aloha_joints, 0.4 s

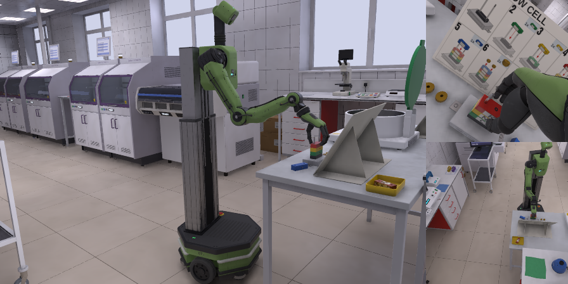R joints 28 6 86 -77 10, 634 -212 98, 1 1 -100, 98 -18 1, 42, tips 15 18 124, 21 75 125, 4 75 125, -12 75 121. Torso joints 745. Base. Camera 925 -1802 456, -45 87 -22, 89 46 -4
[0.491, 0.102, 1.499, -1.342, 0.172, 0.44, 0.015, 0.018, 0.124, 0.021, 0.075, 0.125, 0.004, 0.075, 0.125, -0.012, 0.075, 0.121, 0.745, 0.000, 0.000, 0.000]

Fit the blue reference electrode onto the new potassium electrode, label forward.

[0.540, 0.149, 1.619, -1.526, 0.216, 0.48, 0.015, 0.016, 0.124, 0.021, 0.077, 0.125, 0.004, 0.077, 0.125, -0.012, 0.078, 0.122, 0.745, 0.000, 0.000, 0.000]
